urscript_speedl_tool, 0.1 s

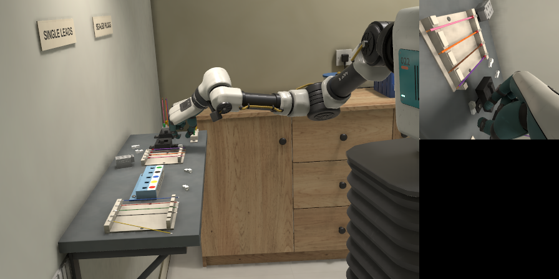R -109 375 1368, -8 82 57, -99 0 -14, 6, tips 15 32 125, 15 62 126, 6 44 74, -10 40 66, -21 39 59. Base. Camera 1267, -2 28 96, 100 7 0

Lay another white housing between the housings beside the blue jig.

speedl(in_tool([0.008, 0.011, 0.009, 0.03, 0.01, 0.03]), a=5)
rq_move(237)
set_thumb([0.000, 0.000, 0.000])
set_index([0.000, 0.000, 0.000])
set_middle([0.000, 0.000, 0.000])
set_ring([0.000, 0.000, 0.000])
set_little([0.000, 0.000, 0.000])
set_base([0.000, 0.000, 0.00])
